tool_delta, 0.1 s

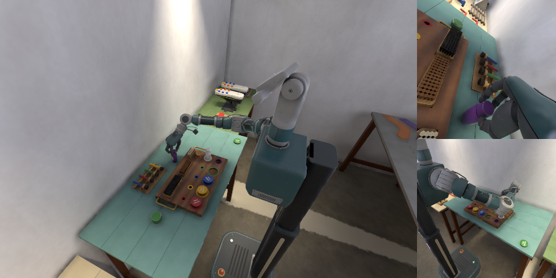R -185 870 900, -9 100 -2, -67 -8 -74, 20, tips 12 28 124, 27 65 126, -1 62 124, -10 43 56, -22 41 51. Base. Camera 1754, 2 64 76, 100 -3 0

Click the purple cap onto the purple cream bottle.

R501499500500500500503t501498500i500503500m500503500r500499500l501499501 B500500500
